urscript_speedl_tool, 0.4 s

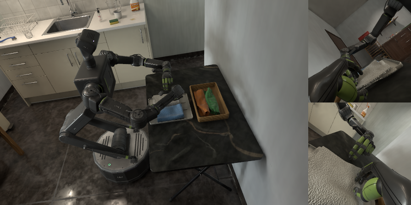R 6 995 1147, 0 98 21, 0 -21 98, 12, tips 15 33 125, 24 60 125, 7 61 125, -10 40 66, -22 39 59. L -56 981 1229, -1 69 -72, 0 73 69, 40, tips 15 -20 124, 24 -74 125, 6 -75 125, -10 -40 66, -21 -39 59. Base. Camera 1029, -10 66 74, 99 15 0

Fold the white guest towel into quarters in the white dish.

speedl(in_tool([0.000, 0.000, 0.000, 0.00, 0.00, 0.00]), a=5) # right
rq_move(218) # right
set_thumb([0.000, 0.000, 0.000]) # right
set_index([0.000, 0.000, 0.000]) # right
set_middle([0.000, 0.000, 0.000]) # right
set_ring([0.000, 0.000, 0.000]) # right
set_little([0.000, 0.000, 0.000]) # right
speedl(in_tool([0.000, 0.003, 0.040, 0.00, 0.00, 0.00]), a=5) # left
rq_move(149) # left
set_thumb([0.000, 0.000, 0.000]) # left
set_index([0.000, 0.000, 0.000]) # left
set_middle([0.000, 0.000, 0.000]) # left
set_ring([0.000, 0.000, 0.000]) # left
set_little([0.000, 0.000, 0.000]) # left
set_base([0.000, 0.000, 0.000])
